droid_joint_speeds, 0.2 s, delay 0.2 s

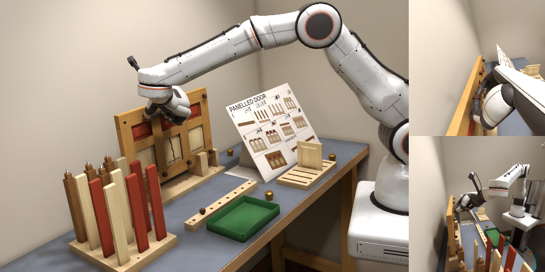R joints -18 31 79 -88 90 141, 789 -18 290, 71 -29 -64, -39 -92 -1, 0, tips 25 52 154, 26 81 156, 9 62 102, -14 57 91, -30 56 82. Torso joints 471. Base. Camera 99 1050 610, 42 -85 -30, -91 -41 -11

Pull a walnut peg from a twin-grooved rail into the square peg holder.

[-0.03, -0.09, 0.15, -0.01, 0.00, 0.06, 1.00, 0.000, 0.000, 0.000, 0.000, 0.000, 0.000, 0.000, 0.000, -0.008, 0.000, 0.004, -0.011, 0.001, 0.002, -0.005, 0.000, 0.000, 0.000, 0.00]
